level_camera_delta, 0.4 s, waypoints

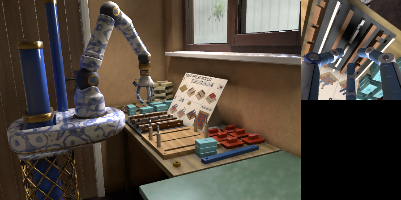R -37 329 1468, -1 100 -1, -36 1 93, 32, tips 0 -25 147, 21 12 146, -20 12 146. Base. Camera 468, -1 21 98, 100 4 0

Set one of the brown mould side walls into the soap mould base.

R506572604501499500502t500500500i502501500m498501500 B500500500
